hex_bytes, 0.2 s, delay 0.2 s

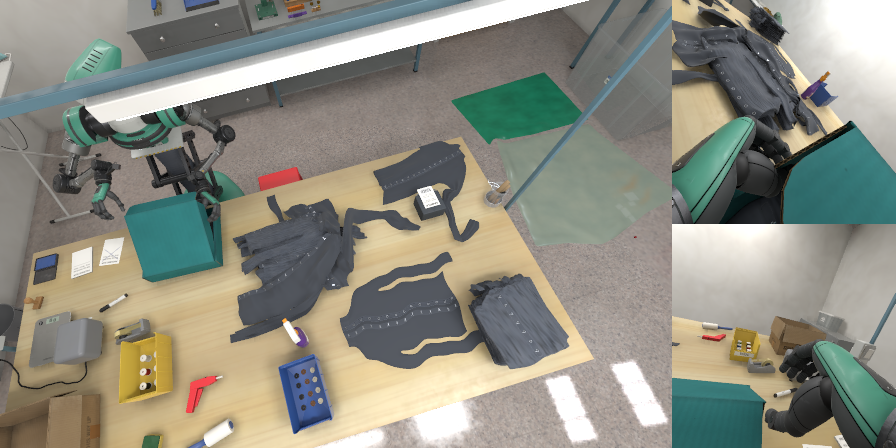R -1085 1166 663, 33 79 -52, -17 -49 -85, 52, tips 15 13 124, 21 80 125, 5 80 125, -12 81 122, -27 82 109. L -731 1307 690, -20 27 -94, -98 -13 17, 1, tips 16 -41 122, 21 -56 124, 4 -58 124, -12 -60 121, -27 -61 109. Base. Camera 1450, -7 90 44, 100 8 0

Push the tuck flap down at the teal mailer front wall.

9C17AC83C8F87806BF766800800800800800800800800800800800800800800800800800800800800800FFF800800800800800800800800800800800800800800800800800800
